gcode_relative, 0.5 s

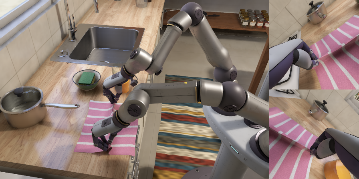R 597 -258 40, 1 -1 -100, 90 -43 1, 0, tips 16 43 137, 23 56 138, 5 54 138, -12 53 134. L 697 -37 38, -1 0 -100, -91 40 1, 0, tips 17 -41 137, 23 -56 138, 5 -52 137, -12 -52 134. Camera 815 556 781, -29 -72 -63, -93 37 0

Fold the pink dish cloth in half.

T1 G91 G1 X-64.1 Y37.1 Z60.9 A0.5 B0.1 C-2.7 S0.0
T2 G91 G1 X-51.5 Y31.1 Z61.0 A0.4 B0.0 C0.9 S0.0
